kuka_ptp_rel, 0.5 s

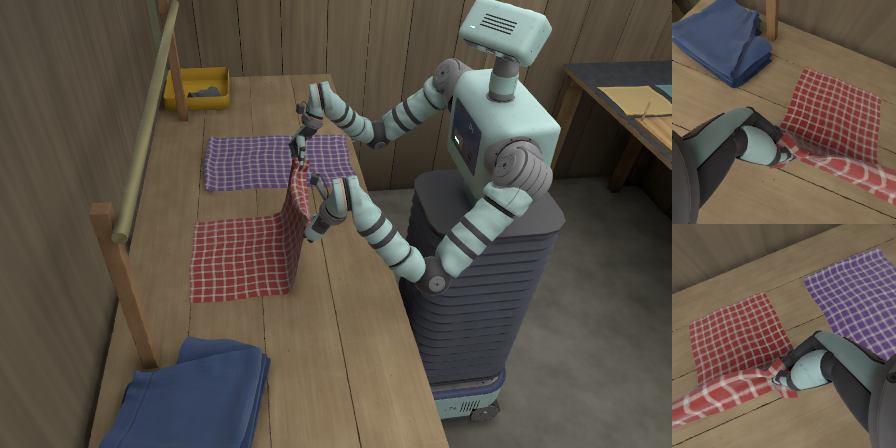R joints 38 20 -4 108 91 -140 150, 509 -142 1023, 4 77 -64, 56 -54 -62, 0, tips 11 36 104, 18 39 104, 3 40 106. L joints 38 19 -5 108 90 -139 150, 506 134 1021, 3 -77 -64, -57 -54 63, 0, tips 8 -36 104, 18 -36 103, 2 -42 106. Torso joints 299. Base. Camera 618 1116 1893, -13 -74 -66, -99 15 4

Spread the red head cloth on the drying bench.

R: PTP_REL {A1 -0.19, A2 0.36, A3 -0.34, A4 0.04, A5 1.02, A6 -0.52, A7 0.97}
R: GRIP(0.3)
L: PTP_REL {A1 -0.37, A2 0.46, A3 -0.58, A4 0.31, A5 0.28, A6 0.26, A7 0.35}
L: GRIP(0.4)
